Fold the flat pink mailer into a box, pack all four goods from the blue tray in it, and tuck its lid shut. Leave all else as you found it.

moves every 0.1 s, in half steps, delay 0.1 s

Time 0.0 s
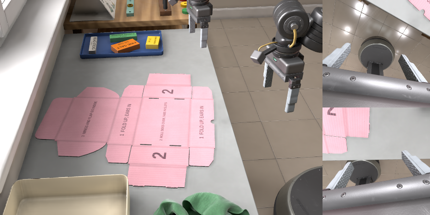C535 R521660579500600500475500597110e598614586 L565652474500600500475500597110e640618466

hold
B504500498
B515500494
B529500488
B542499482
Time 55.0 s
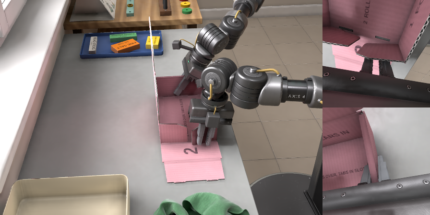C535 R501688539448585498494499600009e569631604 L517687474485599500599515505014e599636455

L487504540
L492502547
L504502547501500497500
L512502546
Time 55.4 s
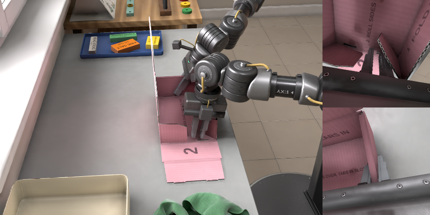C535 R501688539448585498494499600009e569631604 L515687484484599500599516505014e594636457

L518504540
L520504530
L516502519
R489524501 L511498508
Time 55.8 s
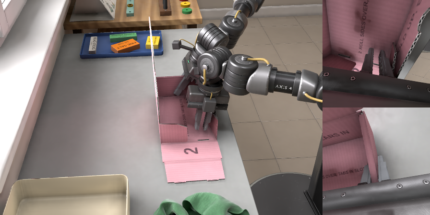C535 R501688538448585497493500600009e570631604 L519687491485599500599515505013e595636457

L499480489500500500500
L487458471499500503500
L487444457500500509500
L494442452498500514500
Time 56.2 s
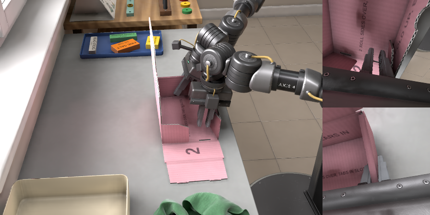C535 R501688538448585497493500600009e570631604 L519681488484599500598516505014e598636458

L502444450497500517500
L502446452500496518540
L495468451507476510540
L483492448516454501540
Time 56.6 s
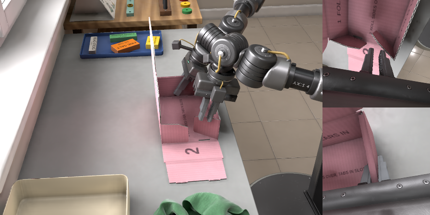C535 R501688538448585497493500600009e570631604 L520670478472596500596528508014e605637456

L477508446522440495539
L477510449522438495500
L477510446521436494500
L476510447521436494500
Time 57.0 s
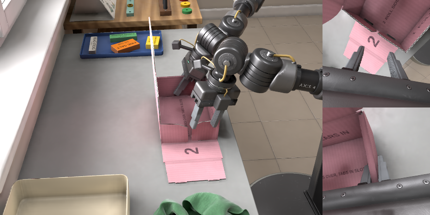C535 R501688538448585497494500600009e569631604 L516671468474596503585522548057e604637462

L477514449519438493500
L479520450518438491500
L483528453516436487500
L483536457512436485500
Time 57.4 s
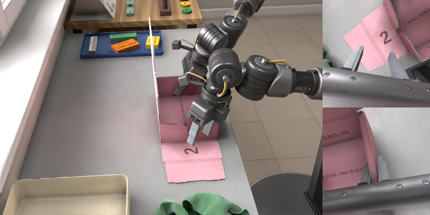C535 R501688538448585497494500600009e569631604 L513673458477597506556508582057e600636464

L485544458508438480500
L486550460506440477500
L487554462507440474500
L488552468505444475500
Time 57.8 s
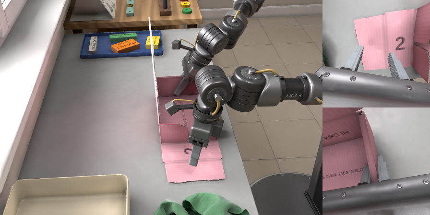C535 R501688538448585497494500600009e569631604 L511682449489599505517497599057e592635458

L492534479503462483500
L495516491
hold
hold
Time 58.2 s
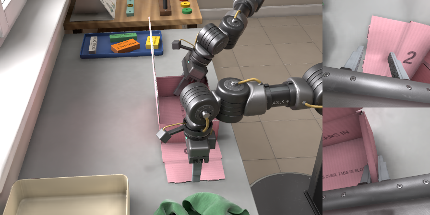C535 R501688538448585497494500600009e569631604 L510688446497600505494495600057e588634456

L496502500
hold
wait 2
L494502501
hold
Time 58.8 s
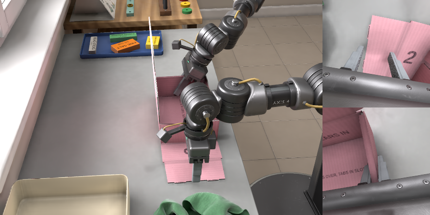C535 R501688538448585497494500600009e569631604 L510688446497600505495495600057e588634456

hold
hold
L496510502502500499500
L496518502502498499500
L496522502
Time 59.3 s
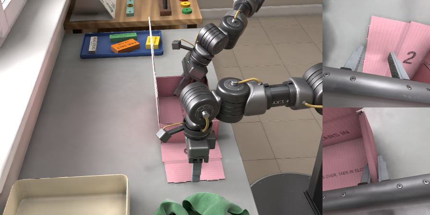C535 R501688538448585497494500600009e569631604 L510688446497600506495494600057e587634457

L495520503
L495514507
L495508512
L496508513502500499500
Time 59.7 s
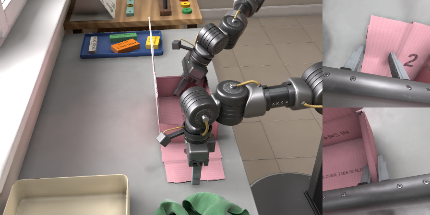C535 R501688538448585497494500600009e569631604 L510691446497600505493495600057e587634457

L496506515
L496498511
L496488511
L496474513
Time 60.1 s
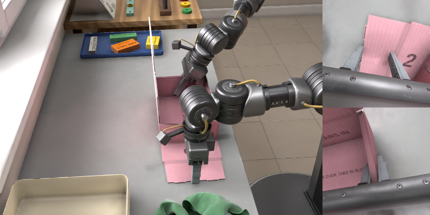C535 R501688538448585497494499600009e569631604 L510690447497600505493495600058e587634457

L496466518
L495464525502500504500
L496466531503500510500
L495466538503500514500
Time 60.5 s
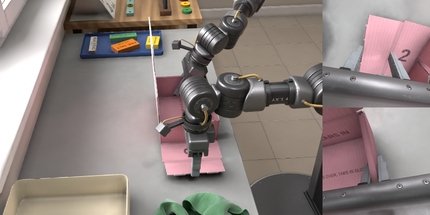C535 R501688539448585497494499600009e569631604 L510683449495600504493496600059e589634456

L494468546503500514500
L494474555504500516500
L495482552504500516472
L497498513505500506500
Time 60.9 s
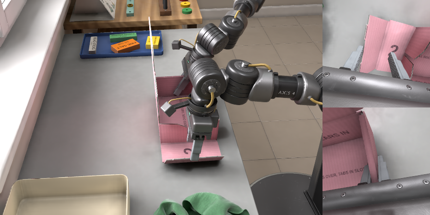C535 R501688539448585497494499600009e569631604 L509675456484599503493496600058e594636456

L499514462506500495460
L497520432508500494460
L496520426509500500460
L494520427508498507500
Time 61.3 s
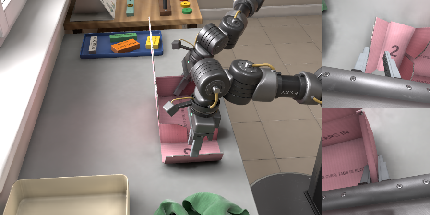C535 R501688539448585497494499600009e569631604 L509676449484599506494493600018e593635460

L495528433506498508500
R491524500 L497550454504500507500
L497562486
L497530520500500500500
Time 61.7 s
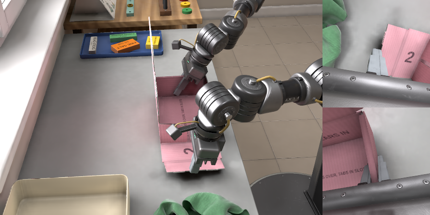C535 R501688539448585497494499600009e569631604 L509683438479597510494489599000e591634465

L493484539502500499524
L492458533502500504500
R491524500 L495456525501500506540
L496458527502498508500
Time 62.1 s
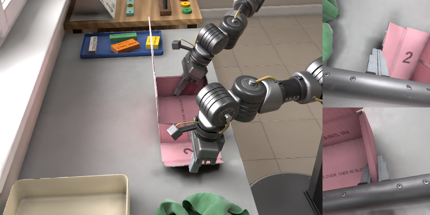C535 R501688539448585498494499600009e569631604 L509680442477597510494488599014e593635466

L492454533500498509530
L493450548499498512500
L491450563496498513519
L490458577495500512500
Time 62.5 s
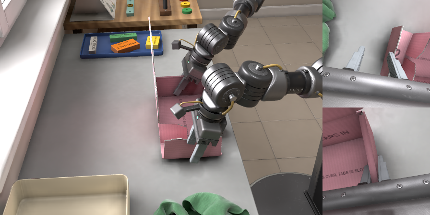C535 R501688539448585498494499600009e569631604 L508670450470595509493488599059e598636467

L490474581496500509522
L491496583498500505500
L491516581
L491532576
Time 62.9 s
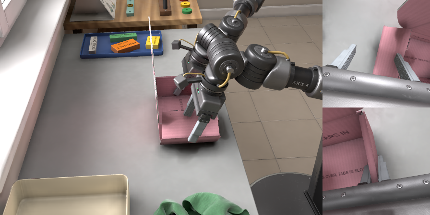C535 R501688539448585498495499600009e569631604 L507665466464593505493491599088e601637458

L492540569499502498493
L492540551496502497500
L494538532496502496469
L494530523496500496500
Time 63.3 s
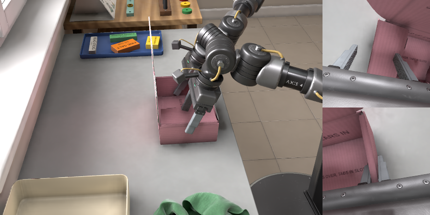C535 R501688539448585498495499600009e569631604 L506672478464593504493493600074e598636454

L495522521498500496482
R491524500499500507500 L495524516
L496534511500500500493
L496544502500500500500
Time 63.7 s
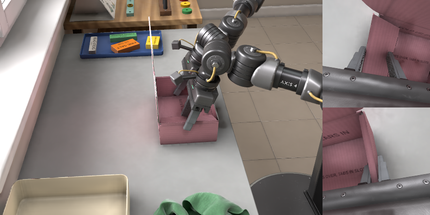C535 R501688539448585498495500600009e569631604 L506677482466594503493494600043e596636454

L496546496500500500488
L494540492500500504500
L491536496499502512490
L485526488495500521490e517502471
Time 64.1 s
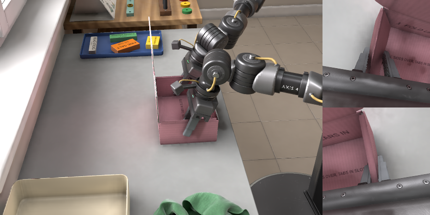C535 R501688539448586498494499600009e569631604 L506683481463593502493495600027e599636453

L482520487490500525490e509498455
L482514487492500520490
L485510492496500509492
L488508495499500503493
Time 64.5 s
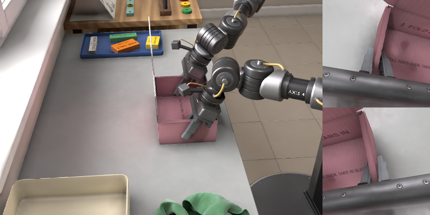C535 R501688539449586498495500600009e569631604 L505685479451587498494499600014e600636447

L489508496500498500494
L490508498500498500495
hold
hold
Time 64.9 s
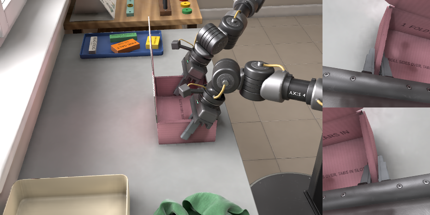C535 R501688539449586498496500600009e569631604 L505685479451587498495500600009e600636447

L490506498
hold
hold
hold
